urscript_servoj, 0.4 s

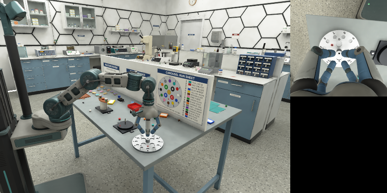R joints 56 -23 45 55 1 80 -97, 574 -408 929, 0 0 -100, 44 90 0, 31, tips 0 -26 156, 25 0 155, 0 25 155, -24 0 155. Torso joints 535. Base. Camera 217 -1123 1407, 40 85 -33, 91 -42 2
servoj([0.9695, -0.3986, 0.7921, 0.9530, 0.0088, 1.3963, -1.6987])
rq_move(205)
set_thumb([0.000, -0.026, 0.156])
set_index([0.025, 0.000, 0.155])
set_middle([0.000, 0.025, 0.155])
set_ring([-0.024, 0.000, 0.155])
set_torso([0.535])
set_base([0.000, 0.000, 0.0000])

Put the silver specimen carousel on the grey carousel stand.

servoj([0.9708, -0.4018, 0.7936, 0.9609, 0.0088, 1.3865, -1.6968])
rq_move(189)
set_thumb([0.000, -0.031, 0.157])
set_index([0.031, 0.000, 0.157])
set_middle([0.000, 0.031, 0.157])
set_ring([-0.030, 0.000, 0.157])
